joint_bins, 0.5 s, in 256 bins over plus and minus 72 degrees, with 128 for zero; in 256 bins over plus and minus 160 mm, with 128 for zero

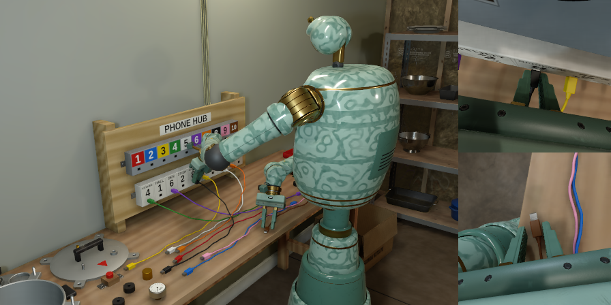R joints 33 2 -87 82 -150 67 126, 205 153 22, -19 47 -86, 93 38 0, 26. L joints 52 30 -68 83 56 -80 76, 567 177 134, 48 0 -88, 0 -100 0, 14. Torso joints 448. Base. Camera -652 1362 818, 62 -72 -32, -76 -65 -2

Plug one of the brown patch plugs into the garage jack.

128 128 128 127 129 128 127 61 128 128 128 128 128 128 128 0 128 128 128 128
